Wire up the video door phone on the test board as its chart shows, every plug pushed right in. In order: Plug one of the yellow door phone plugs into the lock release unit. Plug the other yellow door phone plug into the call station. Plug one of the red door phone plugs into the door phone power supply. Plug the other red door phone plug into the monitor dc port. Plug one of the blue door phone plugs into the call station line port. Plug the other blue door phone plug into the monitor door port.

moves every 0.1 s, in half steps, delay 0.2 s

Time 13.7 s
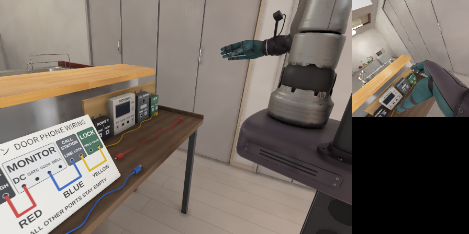C521 R553506466407537497494492599096t515488623i521606624m504606625r487607622l472604602e587428384

hold
R500494500
R500482500e500482500
R500462500e500464500
R502444499e499448498
R502434499e495442491
R502436499e496444493
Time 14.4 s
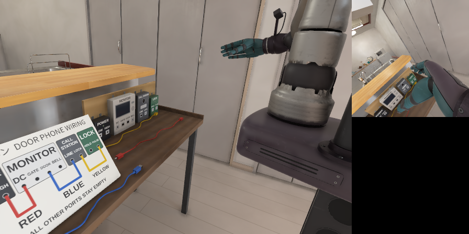C521 R553503466407537497494492599096t515488623i521606624m504606625r487607622l472604602e587423384

R500440500e498444497
R500446500e501446502
R500454500e504446507
R502468499e507456512
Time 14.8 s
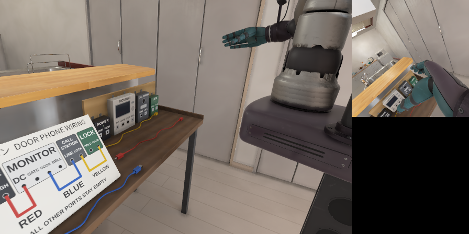C521 R553491466407537497494492599096t515488623i521606624m504606625r487607622l472604602e586414383

hold
hold
hold
hold
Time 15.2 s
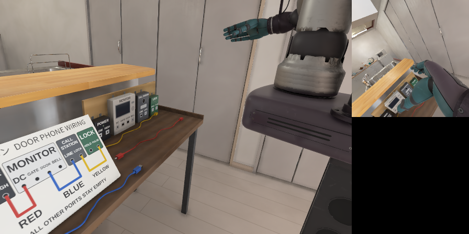C521 R553487466407537497494492599096t515488623i521606624m504606625r487607622l472604602e587408384

hold
Ri499500500m500490500r500497501
R500500500i497500500m500466493r500476499l501488505
Ri495500500m501445471r501442481l505457504
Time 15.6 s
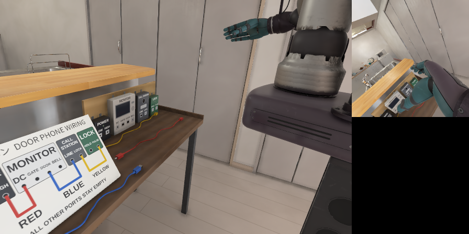C521 R553487466407537497494492599096t515488623i521606624m504604625r487606622l472604602e587409384

Ri495500500m502452457r502441455l507438480
Rm501474462r503463450l505451456
Rl503479459
Rm501498493r501499489l501498479
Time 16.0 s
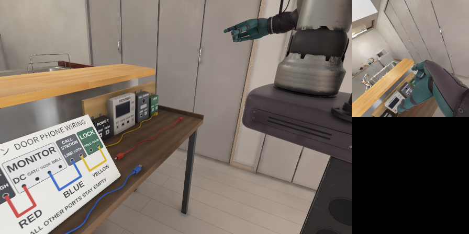C521 R553487466407537497494492599072t515488623i515605624m505545584r489540581l478540584e587409384

Rm501500495l500501492
Rt500503501i500494501r500501496l500501495
R500496500t500512502i500483502
R502492499t500511501i500484501
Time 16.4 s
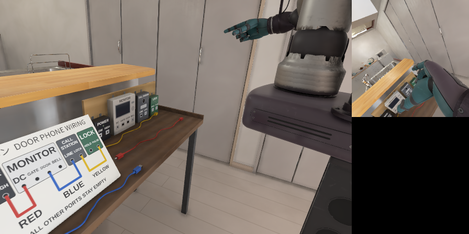C521 R553487466407537497494492599070t515488623i515604624m506544575r490540569l479539561e587409384

Rt500512500i500487500
R502494499t500509500i500489500
Rt500511500i500487500
Rt500512500i500488500
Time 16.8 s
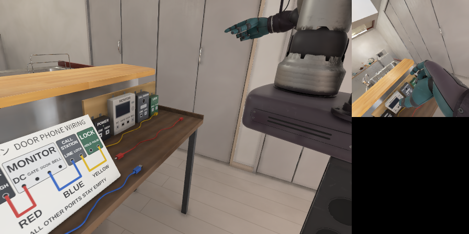C521 R553486466407537497494492599046t515503625i515584625m507544575r490540566l479539559e587408383

Rt500510500i500488500
Rt500510500i500495500
Rt500509500i500496500
R499500503t500506500i500499500
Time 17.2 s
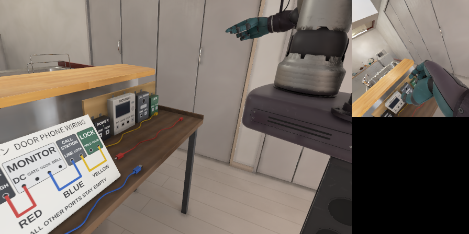C521 R553486466407537497494492599026t515516625i515570625m507544574r490540566l479539559e586408383

R499504510497502499500t500508498i501488497m500500499r500500499l500500499
R496512525494504497500t500503500i500499500m499500500r499500500l501500500
R493520541488506495500t501511498i501491498m500500499r500500499
R486528558484508493500t500500501i499505501m500500501r500500501l500500501
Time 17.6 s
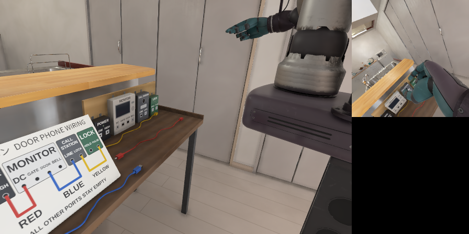C521 R553487468407537498495493600013t515525624i516563624m506544574r490540566l479539559e587409384

R482536574481510490500
R473546588479514487500t499496501e507510562
R466556599476518486500e500514573
R455566608474522482500r500500499e491518583
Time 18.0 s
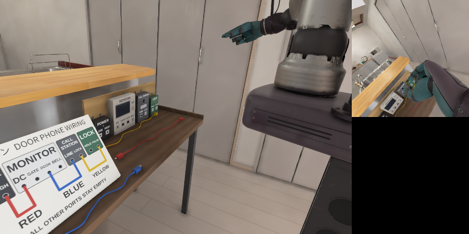C521 R550494481409542499501505600015t515526625i515567625m506544575r490540567l479539560e590410392

R444576613473526481500e482524592
R432582616472530479500e471530596
R419590614473532476500e455536600
R406596607475534475500e439544600
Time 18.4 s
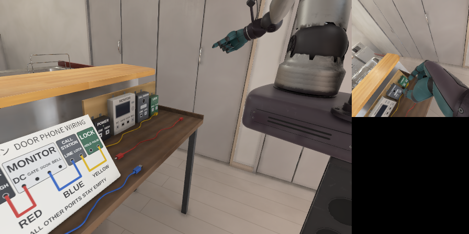C521 R541507500414552503516520597015t515525625i515568625m506544575r490540566l479539560e588413407

R396600597478538473500e423550596
R388602583482540471500e406558586
R381600566486540471500e393562575
R376594548492540470500e381568562
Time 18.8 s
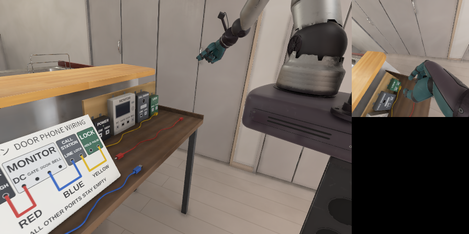C521 R527522515423563510535528590015t515525625i515568625m506544575r490540566l479539560e577421424

R374590529496540472500e375570547
R377582509501538472500e368574530
R382574493506536474500
R390566479509534475500
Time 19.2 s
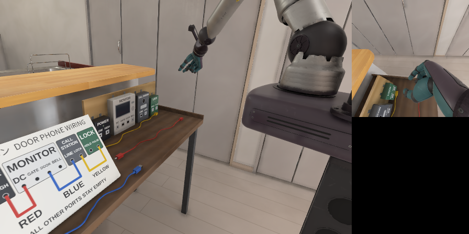C521 R505540522439576525560523577015t515525625i515568625m506544575r490540566l479539560e558433433

R397556468512532477500
R410548461513528482500
R421538457515524485500
R435532456514518488500
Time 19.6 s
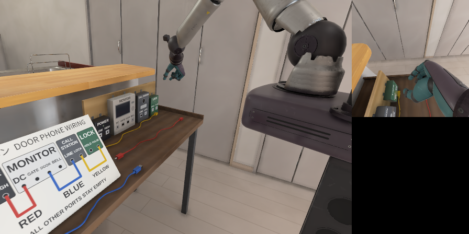C521 R488549518455581538574510566015t515525625i515568625m506544575r490540566l479539560e539444433

R448524460512516489500
R462516469510512492500
R476510477
R489504488503504498500
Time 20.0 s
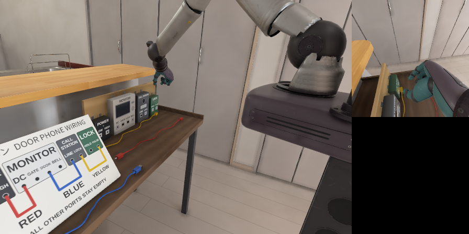C521 R480553513463580547580502560015t515525625i515568625m506544575r490540566l479539560e528452429

hold
hold
hold
hold
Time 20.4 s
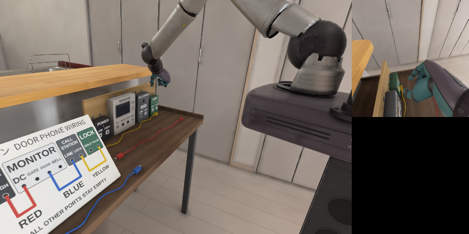C521 R479554511465580549581500559015t515525625i515568625m506544575r490540566l479539560e526453428

hold
hold
R504496500
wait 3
R500512500
R498526501
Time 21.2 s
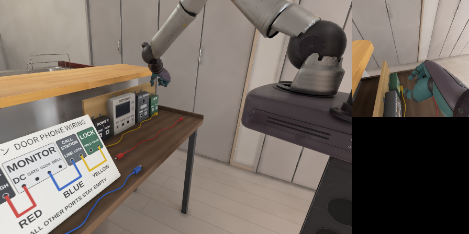C521 R479553511465580549581500559015t515525625i515568625m506544575r490540566l479539560e526453428

R495542503
R494552506
R494564506
R493576508
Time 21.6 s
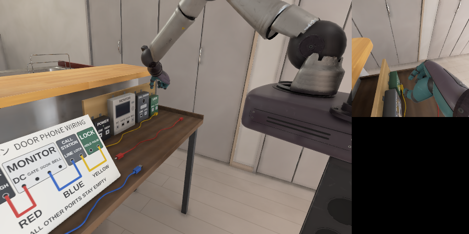C521 R478559512465580549581500559015t515525625i515568625m506544575r490540566l479539560e524457429

R491588509
R490598510
R489602509e474594510
R489602509e475596505
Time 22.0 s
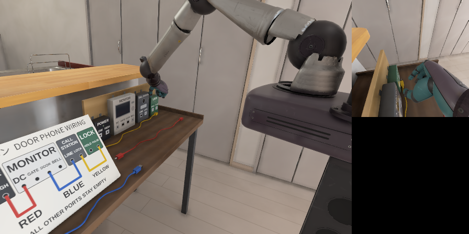C521 R476573514465580548581500559015t515525625i515568625m506544575r490540566l479539560e520469432

R490594508e480594504
R492584507
R494572506
R497562504
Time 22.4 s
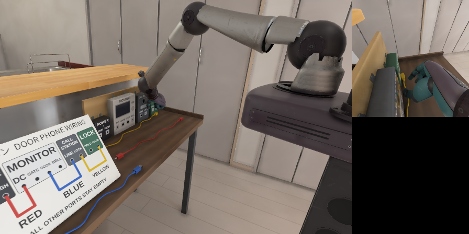C521 R474589515465580548581500559015t515525625i515568625m506544575r490540566l479539560e517484433

R499550503
R501538502
R500526500
R500516500
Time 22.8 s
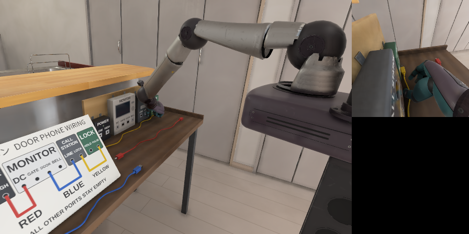C521 R474599516465580549581500559015t515525625i515568625m506544575r490540566l479539560e516494434

hold
hold
hold
R505502497
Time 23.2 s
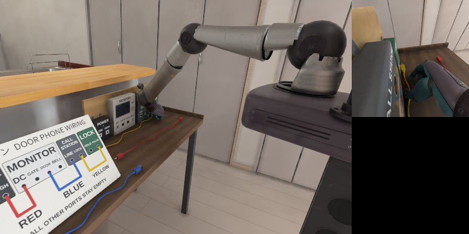C521 R473601516465580549581500559015t515526624i515568625m506544575r490540566l479539560e516496434

R511502496
R520502491
R531502485
R542502481500500500500t498499500
R551502476i500501501
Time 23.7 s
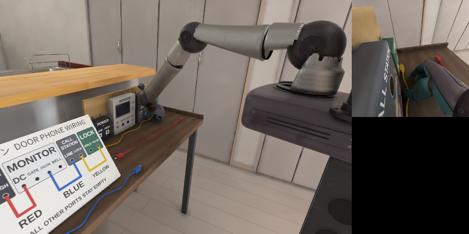C521 R476601515464580549581500559015t516525625i515567625m506544575r490540566l479539560e516494434

R558502472i500502501
R566502470
R569502468t497500499
R571502467i499502500e489470481
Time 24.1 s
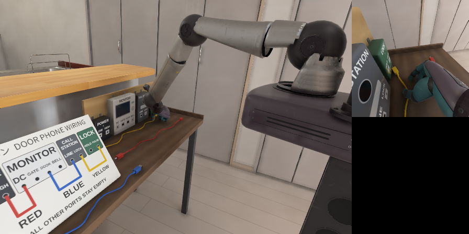C521 R485601510464580549580500559016t516524625i516568626m506544575r490540566l479539560e515488433

R565502469t497501499
R558502472
R549502477i499502500
R540502482t498501500
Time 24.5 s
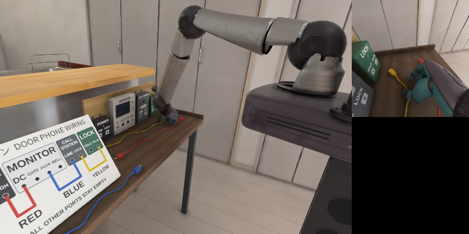C521 R494601506464580549580500559016t515525624i515568625m506544575r490540566l479539560e514483429

R525494488
R513484495t500503500i500496499m500500499
R500470504500504500500t501508499i501490498m500500497r500500498l500500498
R493458513500508500500t501499500i500500501m500500499r500500501l501500500
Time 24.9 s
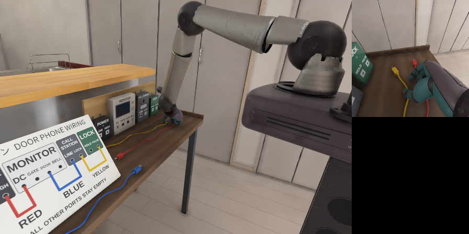C521 R498600504464580549581500559015t514526624i515568625m506544575r490540566l479539560e514481428

R484458525501516502500t500497501i499504501m500500501r500500501
R478464535501524502500i499505501l500500501
R475474541501530502500
R476480543500532500500
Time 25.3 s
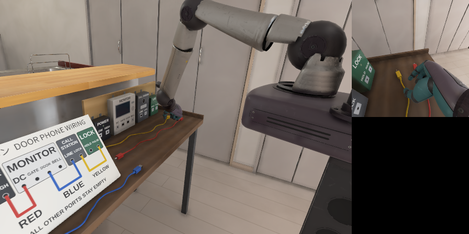C521 R496594507467579551585500553015t515526624i515568626m507544574r490540566l479539560e516477430

R477484538500528500500
R483488530500522500500
R487490521501516502500
R493494516501512502500
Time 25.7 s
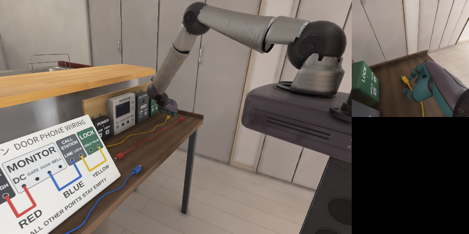C521 R493591514476579556592500539016t515525625i515568626m507544575r490540566l478539560e518482435

hold
R500498504
hold
hold
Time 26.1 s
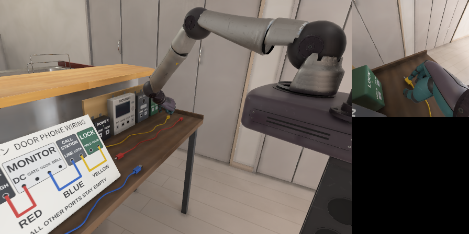C521 R492591516479579558594501534016t515525625i515568626m507544575r490540566l478539560e519484436

R503500501500504500500
R505500504500510500500
R508502507500516500500
R509504509500520500500
R512508509500524500500
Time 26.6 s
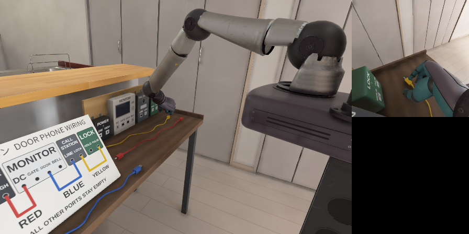C521 R492591517482579558596500529016t515525625i515568626m507544575r490540566l478539560e519486437

R515510510500528500500
R516514512500530500500
R516518512500528500500
R512528509500524500500
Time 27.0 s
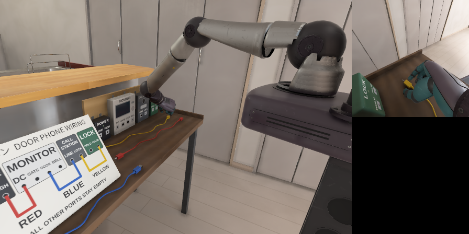C521 R495593519492579561599500513016t515525625i515568626m507544575r490540566l478539560e520493438

R511534508500520500500
R506536503
R505532502
R503524501
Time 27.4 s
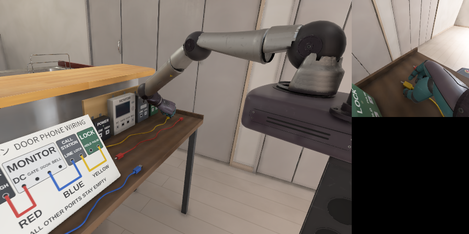C521 R496598520499579561600500502016t515525625i515568626m507544575r490540566l478539560e521505439

R502514499
R502506499
R502502499
hold
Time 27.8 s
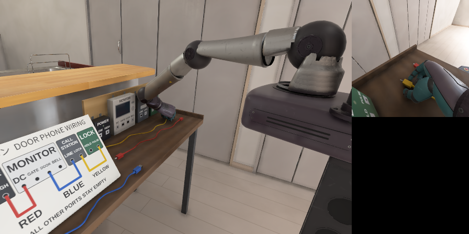C521 R496601520499579561600500502015t515525625i515568626m507544575r490540566l478539560e522509439

Ri500501500
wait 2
R502500499t499506500i500495500
Rt500505500
Rt499506500i500494500
Rt499505500i500494500
Rt499505500i500494500
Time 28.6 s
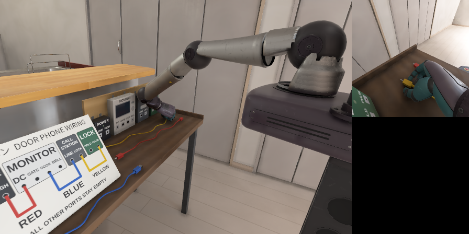C521 R496601520499579561600500502009t516530625i515564626m507544575r490540566l478539560e522509438

Rt500506500i501493500
Rt500502499i501496499
Rt500506497i501493497m500500499r500500499l501500499
Rt500511496i502489496m500500497r500500497l501500497
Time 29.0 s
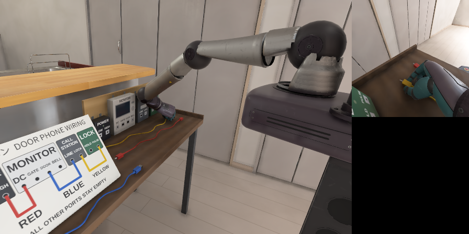C521 R496601520499579561600500502004t516533625i515560627m507544575r490540566l478539560e522509438

Rt500513496i502488496
Rt500511497i502490497m500500497r500500497l501500497
R503496501t500509497i501491497m500500497r500500497l501500497
R503486501t499506498i500494498m500500497r500500497
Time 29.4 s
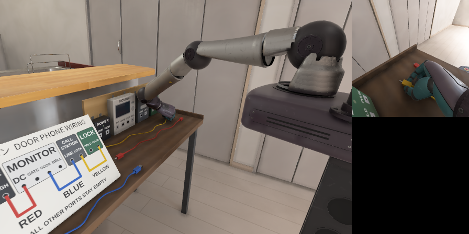C521 R496601520499579561600500502003t516533624i516559626m507544572r490540564l479539557e522509438

R503472501t499505499i500495499m500500497r500500497l500500498
R503456501500494500500t501506499m500500497r500501498l500501499
R504448503500486500500e492424502
R506452506500476500500
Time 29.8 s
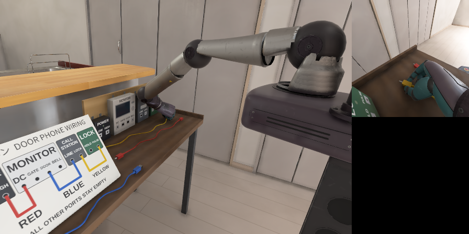C521 R496598520498579561600500503004t515533624i516559626m507544568r491540560l479540554e521505439

R508462510500468500500i501493498r499501500
R509476511500460500500
R508484514500456500500
R508490514500454500500
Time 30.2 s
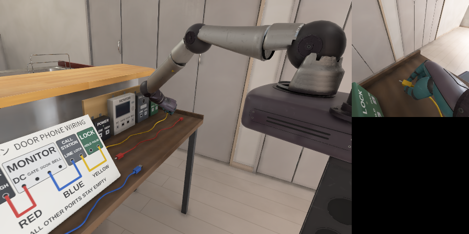C521 R496591521490579560599500516004t515533624i516560626m507544567r490541559l479540554e521491439

R508494514500452500500
R508496514500452500500
R508496514500452500500
R508496514500452500500i501494498
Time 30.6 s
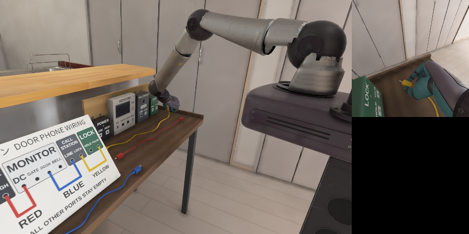C521 R497590524475579556591500541004t515533625i516559626m507544567r490541560l479540554e522482439

R507496517500452500500e493482488
R507496517500452500500
R504496516500452500500t501507498i501493498
R504498516498454501500t501506498i501494498r500501499l500500499
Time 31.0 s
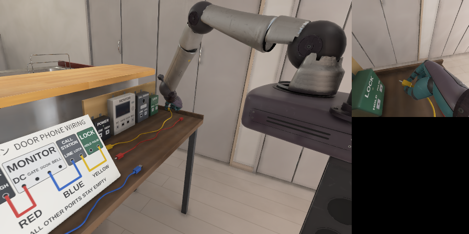C521 R497590527459579546574500567004t515533625i516559626m507544567r490541560l479540554e521479437

R499502519497454499500t501507498i501493498
R489506525497458499500t501506499i501494498m500500499
R474512528500462500500t501507498i501493498
R463514528501474502500t501508498i501492498l500501500
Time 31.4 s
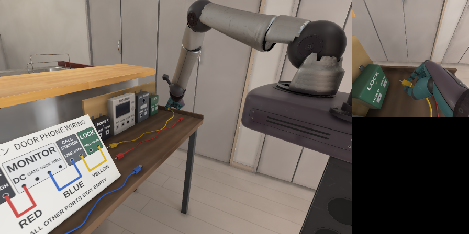C521 R496590529450579534557500582004t516533624i516559626m507544567r490542559l479540553e524478440

R459516525501484502500t501510497i501491497m500500498r500501499l500501499
R464510518t501510497i502490496m500501498r500501498
R476508511t501506498i501493497
Rt501505499i501495499m500500501r500499500
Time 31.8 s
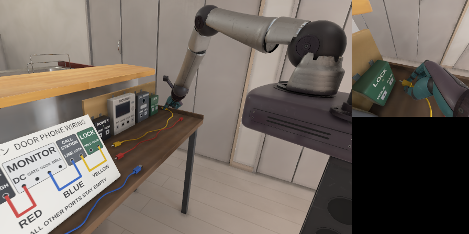C521 R490592533445579526544501590003t516533624i516559626m507544565r490542558l478541553e527483444

R496500500r500499501l501500501
Rm500499502
Ri501494498r500500501
hold
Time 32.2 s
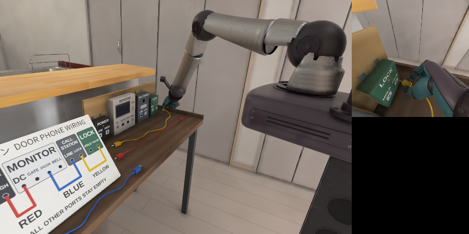C521 R488593534445579526543501590004t516533625i516560626m507544566r490542558l479541553e526485443

hold
R503500501502492499500
R502500503500484500500
R502500503500478500500
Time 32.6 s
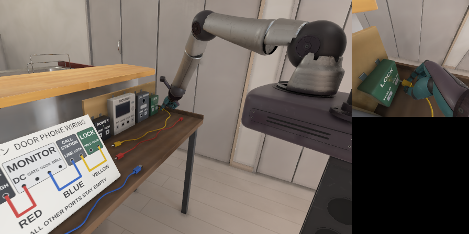C521 R488593534445579526543500590004t516533625i516559626m507544566r490542559l479541553e527485444

R500498504500476500500
R499496503500482500500r500500501l500499501
R497496502t501507498i501493498
R494498501t500506498i500494498
